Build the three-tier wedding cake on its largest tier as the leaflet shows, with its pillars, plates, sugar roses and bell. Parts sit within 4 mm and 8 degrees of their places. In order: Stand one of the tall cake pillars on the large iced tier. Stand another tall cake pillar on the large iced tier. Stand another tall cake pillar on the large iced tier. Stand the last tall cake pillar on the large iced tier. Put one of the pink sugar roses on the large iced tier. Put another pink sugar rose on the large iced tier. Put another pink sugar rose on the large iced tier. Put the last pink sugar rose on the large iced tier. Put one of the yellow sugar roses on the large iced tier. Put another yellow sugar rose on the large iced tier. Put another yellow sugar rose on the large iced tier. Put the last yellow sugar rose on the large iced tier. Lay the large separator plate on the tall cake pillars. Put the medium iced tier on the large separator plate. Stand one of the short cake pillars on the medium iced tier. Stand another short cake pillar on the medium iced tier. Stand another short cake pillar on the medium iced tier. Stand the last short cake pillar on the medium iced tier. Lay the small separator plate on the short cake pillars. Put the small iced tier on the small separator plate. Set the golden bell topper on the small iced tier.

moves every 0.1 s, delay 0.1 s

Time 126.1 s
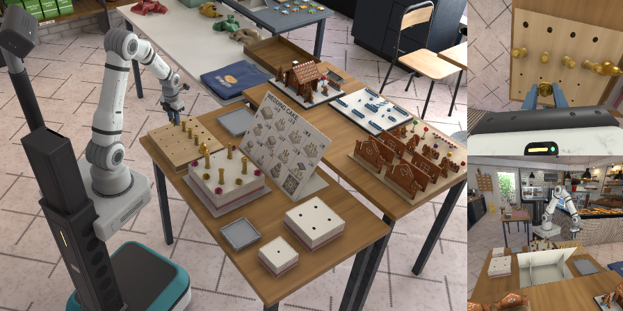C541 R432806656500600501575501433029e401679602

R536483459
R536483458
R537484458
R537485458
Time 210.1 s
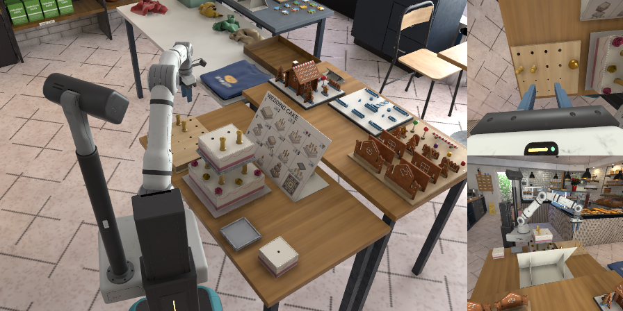C541 R446776659500600499554499416038e440696569

R488550517
R492552511
R495547506
R498537502
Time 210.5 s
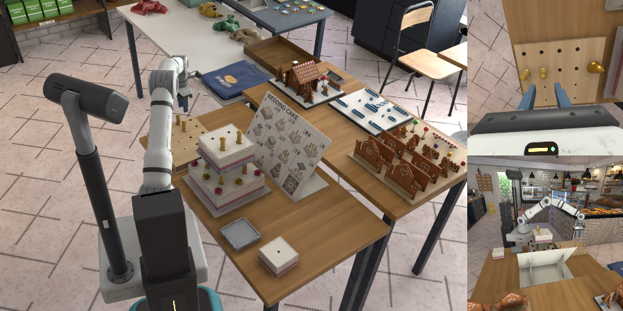C541 R441796667500600499554499416038e438707580

R500524499
R501512499
R500504500
R500501500
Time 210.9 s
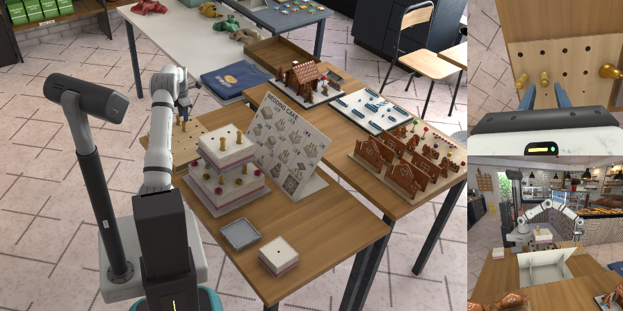C541 R440808668500600500554500416038e438711583

hold
hold
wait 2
R500503500
R500509500
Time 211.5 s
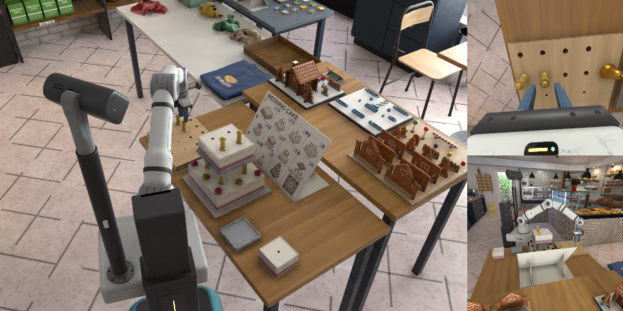C541 R440808668500600500554500416038e438711583

R500517500
R500523500
R500527499
R500526499
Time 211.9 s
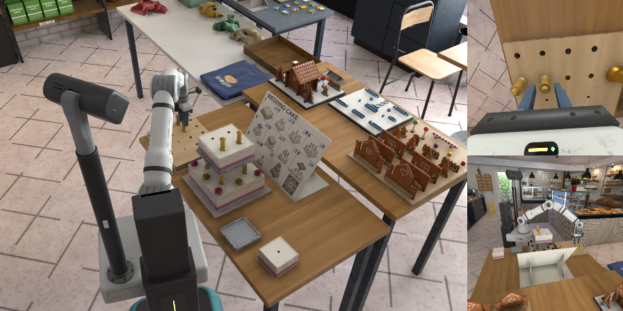C541 R440816668500600500554500416038e438714585

R500519500
R500512500
R500505500
hold
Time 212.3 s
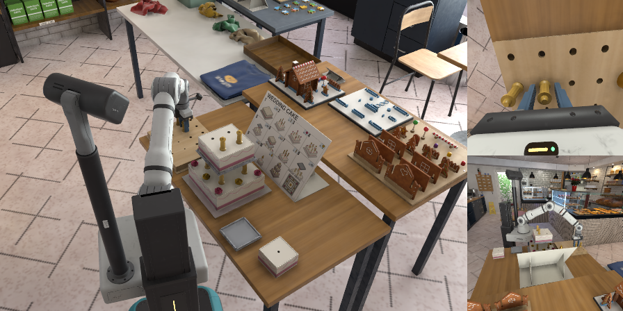C541 R440823668500600500554500416038e438718587

R500500500
R500500500500500500462
hold
hold
hold
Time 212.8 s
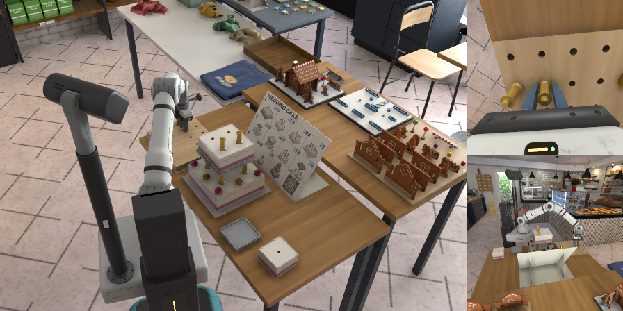C541 R440824668500600500554500416024e438718587

hold
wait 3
R500493500
R500484500
R500470499
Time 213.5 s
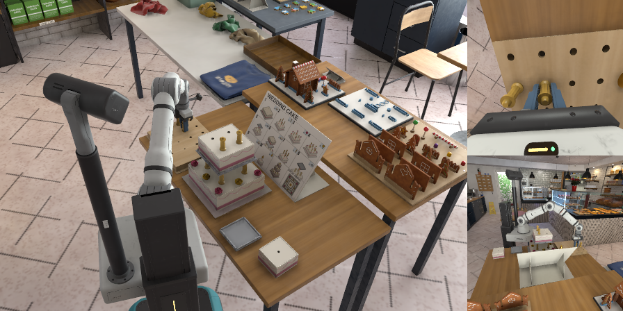C541 R440823668500600500554500416023e438718587

R501460498
R505453490
R510452480
R514454471
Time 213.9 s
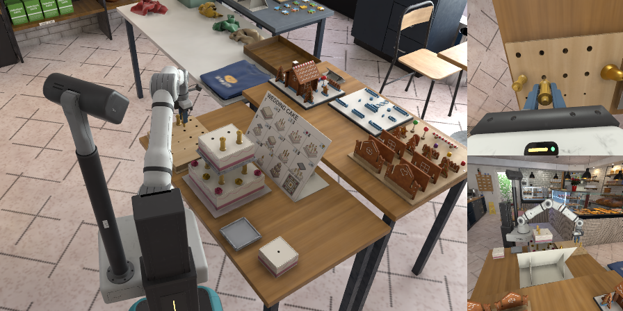C541 R441808666500600500554500416023e438710582

R516458465
R518462461
R519464459
R520465458
